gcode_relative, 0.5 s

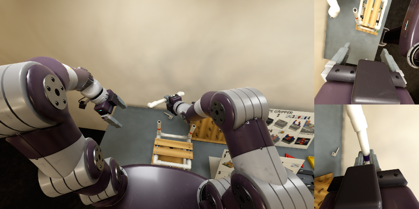R 510 16 431, 74 49 -46, 38 25 89, 20. L 319 216 506, 2 -41 -91, -100 -7 1, 94. Base. Camera 17 11 991, 62 8 -78, 13 -99 0

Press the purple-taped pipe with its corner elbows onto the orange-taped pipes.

T1 G91 G1 X3.8 Y-21.6 Z6.9 A-1.0 B2.7 C-10.1 S0.0
